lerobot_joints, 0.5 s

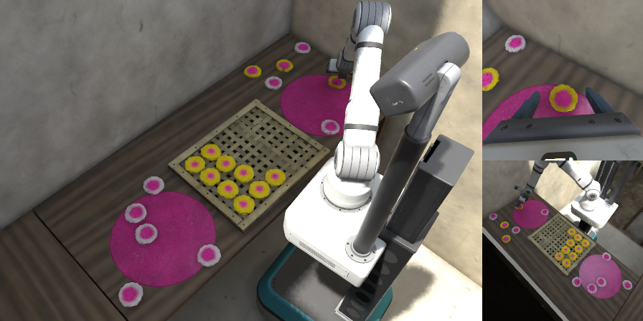R joints 59 46 109 4 -12 -3, 392 -553 74, 31 -53 -79, -86 -51 1, 90. Torso joints 544. Base. Camera -155 822 1360, 36 -47 -80, -79 -62 1
{"j1.pos": 58.7, "j2.pos": 45.7, "j3.pos": 108.6, "j4.pos": 3.6, "j5.pos": -12.4, "j6.pos": -3.1, "grip.pos": 82, "t1.pos": 544.3, "forward.pos": 0.0, "left.pos": 0.0, "turn_left.pos": 0.0}

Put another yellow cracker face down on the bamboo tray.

{"j1.pos": 58.6, "j2.pos": 48.6, "j3.pos": 109.5, "j4.pos": 2.7, "j5.pos": -19.9, "j6.pos": -2.1, "grip.pos": 82, "t1.pos": 544.3, "forward.pos": 0.1, "left.pos": 0.0, "turn_left.pos": 0.0}
